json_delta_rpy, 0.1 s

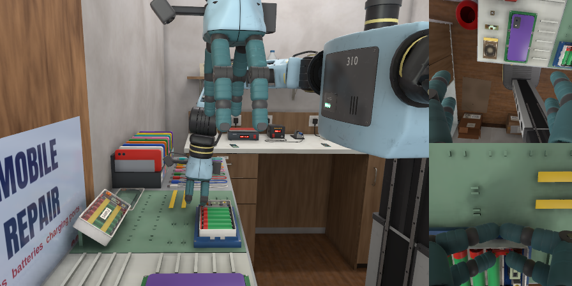R 423 -127 34, 10 -1 -99, -9 -100 1, 0, tips 19 -8 108, 19 7 108, -19 13 109, -19 -13 109. L 402 250 314, 0 0 -100, 0 -100 0, 112, tips 19 66 131, 19 -66 131, -19 -66 131, -19 66 131. Base. Camera 467 616 351, -12 -97 -20, -99 12 1

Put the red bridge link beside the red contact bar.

{"right": {"position": {"x": 0.4, "y": -0.3, "z": -0.3}, "index": {"index_x": 0.0, "index_y": -1.9, "index_z": -1.0}, "middle": {"middle_x": 0.0, "middle_y": -1.5, "middle_z": -0.5}, "ring": {"ring_x": 0.0, "ring_y": 1.5, "ring_z": -1.0}}}
